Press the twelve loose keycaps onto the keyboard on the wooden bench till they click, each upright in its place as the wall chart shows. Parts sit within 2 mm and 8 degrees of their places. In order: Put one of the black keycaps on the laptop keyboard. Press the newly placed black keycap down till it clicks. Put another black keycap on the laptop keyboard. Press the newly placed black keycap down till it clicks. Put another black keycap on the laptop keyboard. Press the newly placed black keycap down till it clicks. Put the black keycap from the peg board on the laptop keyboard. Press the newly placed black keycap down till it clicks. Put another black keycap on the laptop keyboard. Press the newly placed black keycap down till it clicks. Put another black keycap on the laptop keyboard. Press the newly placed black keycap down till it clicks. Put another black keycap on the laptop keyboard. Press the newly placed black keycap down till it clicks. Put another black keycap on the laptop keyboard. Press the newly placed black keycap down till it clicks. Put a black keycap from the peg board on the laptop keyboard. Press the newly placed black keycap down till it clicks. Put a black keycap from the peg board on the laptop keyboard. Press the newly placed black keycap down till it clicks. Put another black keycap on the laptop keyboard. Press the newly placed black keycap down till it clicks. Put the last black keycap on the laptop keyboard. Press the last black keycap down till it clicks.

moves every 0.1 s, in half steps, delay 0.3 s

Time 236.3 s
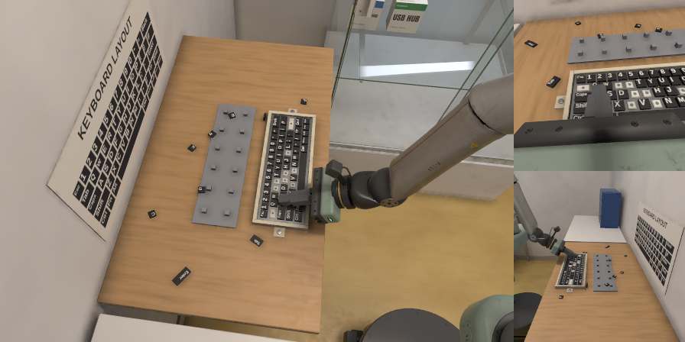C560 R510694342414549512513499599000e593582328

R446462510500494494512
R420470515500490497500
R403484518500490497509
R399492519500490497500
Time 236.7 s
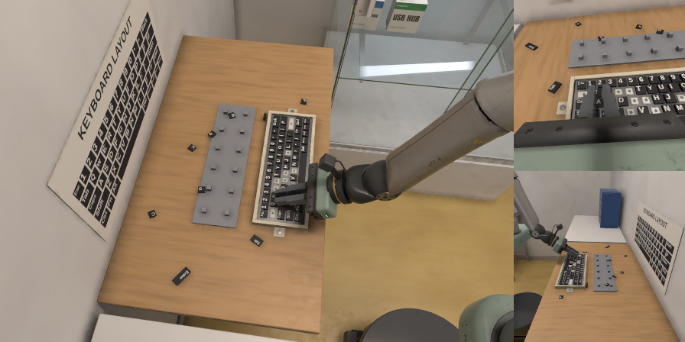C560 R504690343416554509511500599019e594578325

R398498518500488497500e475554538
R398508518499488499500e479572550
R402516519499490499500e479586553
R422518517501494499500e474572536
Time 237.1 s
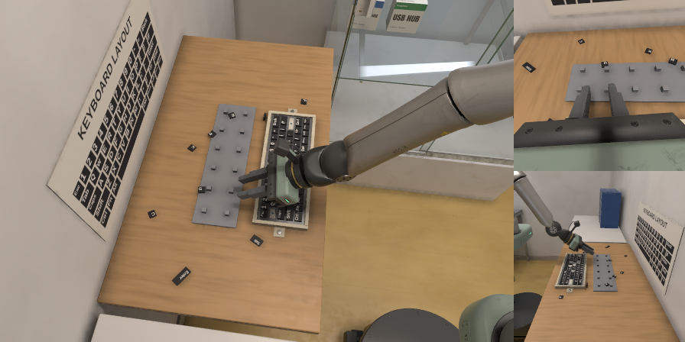C560 R482687346417555502502500600028e588587330

R449516513501496499500e467540509
R474508505
hold
hold
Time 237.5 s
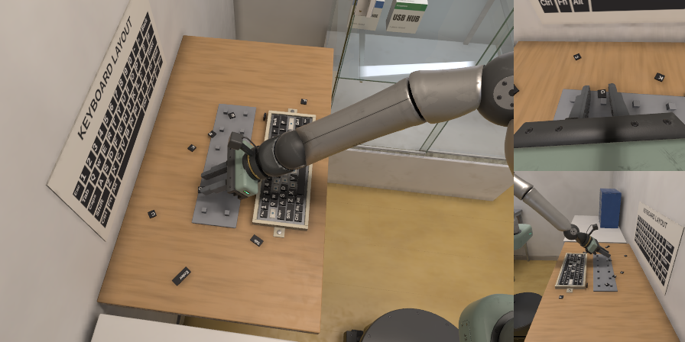C560 R465691350418557497496500600028e582601337

R500500500
R499502499
R499512499e496506501
R499520499500502500500e490510501
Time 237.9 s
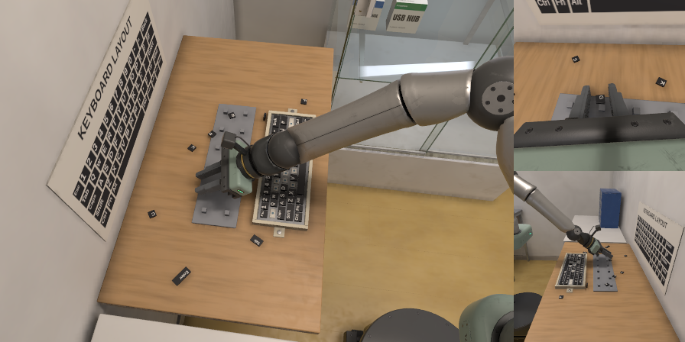C560 R464691350418557497496500600028e581601337

R499522499e487508498
R500518500e487504495
R499510501e490502496
R499506501
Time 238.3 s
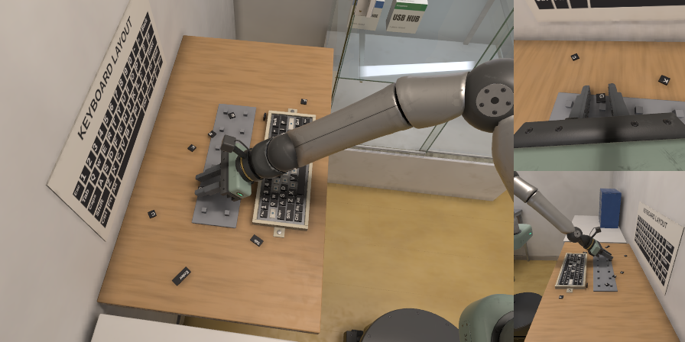C560 R463695350418557497497500600028e579603337

hold
hold
R500500500500500500473
hold
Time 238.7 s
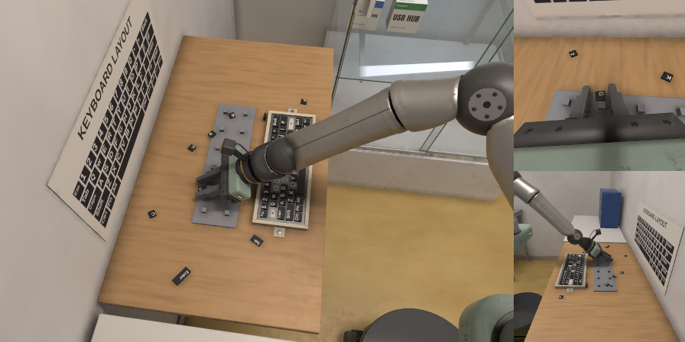C560 R463696350418557497497500600028e578603337

hold
hold
R501498499
R501486499
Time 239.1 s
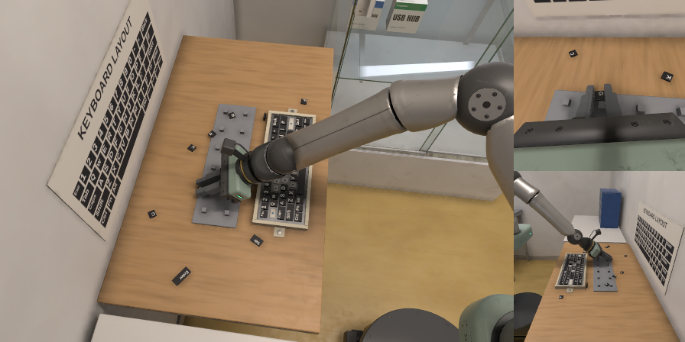C560 R463696350418557497497500600015e578603337

R501476501500498500500
R510472502499490501500e509482495
R521474505500482503500
R534480506500472500500
R542488507500466500500
